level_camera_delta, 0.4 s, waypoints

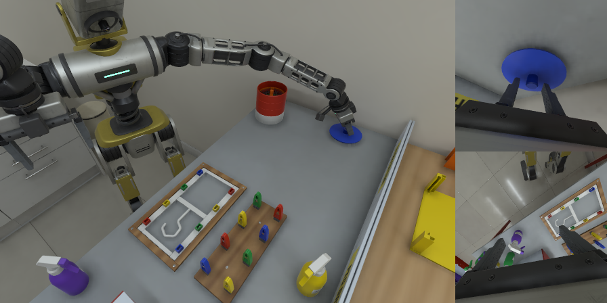R -375 361 379, 0 100 0, 86 0 52, 110. L 469 641 777, 50 87 1, -2 0 100, 46. Base. Camera 675, -2 70 72, 100 3 0

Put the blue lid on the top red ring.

R500500500 L500502500500500500460 B500500500
